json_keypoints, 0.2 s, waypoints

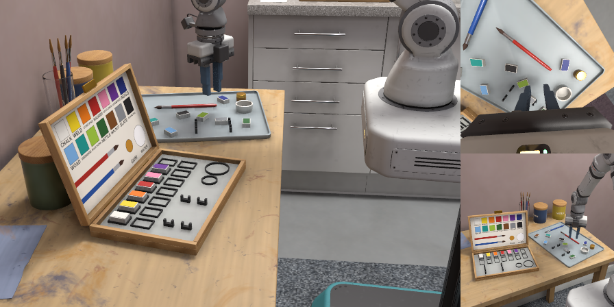R 530 -59 72, 0 0 -100, -56 -83 0, 26. Base. Camera 256 1203 562, 16 -87 -46, -98 -18 -1
{"arm": {"points": [530.8, -59.2, 192.2, 543.1, -40.0, 72.2, 517.7, -78.0, 72.2]}, "base": [0.0, 0.0, 0.000]}

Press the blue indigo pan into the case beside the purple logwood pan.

{"arm": {"points": [524.3, -114.2, 185.4, 538.7, -97.1, 65.3, 508.4, -131.3, 65.5]}, "base": [0.1, 0.0, 0.000]}
